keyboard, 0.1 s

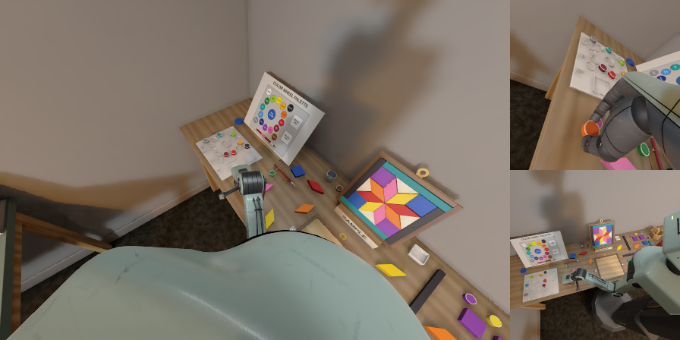R -65 709 400, 0 100 1, -29 -1 96, 13, tips 19 32 148, 21 76 150, 8 52 83, -13 48 74. Base. Camera 765, 0 82 57, 100 0 0

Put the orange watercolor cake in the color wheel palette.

> a3 r6 w24 q2 x13 middle 0 0 -2 ring 0 0 -1
